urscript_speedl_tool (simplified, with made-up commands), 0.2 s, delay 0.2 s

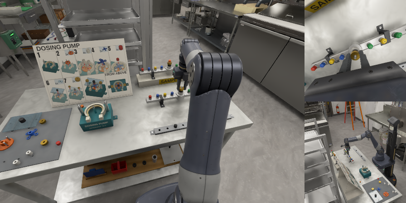R 163 455 593, 0 100 0, 99 0 12, 27. Base. Camera 543, 0 69 73, 100 0 0

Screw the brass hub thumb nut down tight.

speedl(in_tool([0.000, 0.002, -0.001, 0.01, -0.01, -1.83]), a=5)
rq_move(165)
set_base([0.000, 0.000, 0.00])
